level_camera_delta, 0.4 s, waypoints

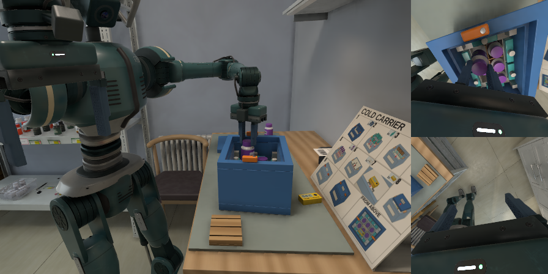R -191 96 316, 0 100 0, -49 0 -87, 110. L 129 276 793, -1 100 0, 75 0 -66, 32. Base. Camera 445, -2 31 95, 100 5 0

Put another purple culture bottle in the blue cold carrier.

R500500500 L500504500500500500468 B500500500
